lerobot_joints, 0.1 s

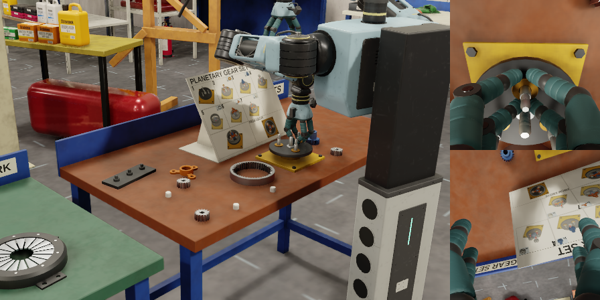R joints 115 11 -103 55 -66 97 132, 564 -80 363, 0 0 -100, 0 100 0, 112, tips 19 -66 131, 19 66 131, -19 66 131, -19 -66 131. L joints 88 11 -114 102 82 -67 108, 362 -17 60, 0 0 -100, -96 -26 0, 3, tips 19 9 130, 19 -10 130, -19 -5 131, -19 7 130. Torso joints 739. Base. Camera -1037 1114 723, 80 -48 -37, -51 -86 1
{"right_j1.pos": 114.5, "right_j2.pos": 11.3, "right_j3.pos": -103.3, "right_j4.pos": 55.0, "right_j5.pos": -65.8, "right_j6.pos": 97.3, "right_j7.pos": 132.4, "right_grip.pos": 100, "right_thumb_x.pos": 18.6, "right_thumb_y.pos": -65.8, "right_thumb_z.pos": 131.2, "right_index_x.pos": 18.6, "right_index_y.pos": 65.7, "right_index_z.pos": 131.2, "right_middle_x.pos": -18.6, "right_middle_y.pos": 65.7, "right_middle_z.pos": 131.2, "right_ring_x.pos": -18.6, "right_ring_y.pos": -65.7, "right_ring_z.pos": 131.2, "left_j1.pos": 87.6, "left_j2.pos": 11.1, "left_j3.pos": -113.8, "left_j4.pos": 101.6, "left_j5.pos": 82.1, "left_j6.pos": -66.6, "left_j7.pos": 108.0, "left_grip.pos": 3, "left_thumb_x.pos": 19.4, "left_thumb_y.pos": 8.7, "left_thumb_z.pos": 130.3, "left_index_x.pos": 18.6, "left_index_y.pos": -10.5, "left_index_z.pos": 129.9, "left_middle_x.pos": -18.6, "left_middle_y.pos": -4.8, "left_middle_z.pos": 130.9, "left_ring_x.pos": -18.6, "left_ring_y.pos": 7.5, "left_ring_z.pos": 130.4, "t1.pos": 739.1, "forward.pos": 0.0, "left.pos": 0.0, "turn_left.pos": 0.0}

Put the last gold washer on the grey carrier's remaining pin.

{"right_j1.pos": 114.5, "right_j2.pos": 11.3, "right_j3.pos": -103.3, "right_j4.pos": 54.9, "right_j5.pos": -65.8, "right_j6.pos": 97.4, "right_j7.pos": 132.4, "right_grip.pos": 100, "right_thumb_x.pos": 18.6, "right_thumb_y.pos": -65.8, "right_thumb_z.pos": 131.2, "right_index_x.pos": 18.6, "right_index_y.pos": 65.7, "right_index_z.pos": 131.2, "right_middle_x.pos": -18.6, "right_middle_y.pos": 65.7, "right_middle_z.pos": 131.2, "right_ring_x.pos": -18.6, "right_ring_y.pos": -65.7, "right_ring_z.pos": 131.2, "left_j1.pos": 87.6, "left_j2.pos": 11.1, "left_j3.pos": -113.9, "left_j4.pos": 101.6, "left_j5.pos": 82.0, "left_j6.pos": -66.5, "left_j7.pos": 108.0, "left_grip.pos": 0, "left_thumb_x.pos": 18.4, "left_thumb_y.pos": 1.8, "left_thumb_z.pos": 127.3, "left_index_x.pos": 18.6, "left_index_y.pos": -0.5, "left_index_z.pos": 125.9, "left_middle_x.pos": -18.6, "left_middle_y.pos": 7.1, "left_middle_z.pos": 124.9, "left_ring_x.pos": -18.6, "left_ring_y.pos": -3.5, "left_ring_z.pos": 125.4, "t1.pos": 739.0, "forward.pos": 0.1, "left.pos": 0.0, "turn_left.pos": 0.0}
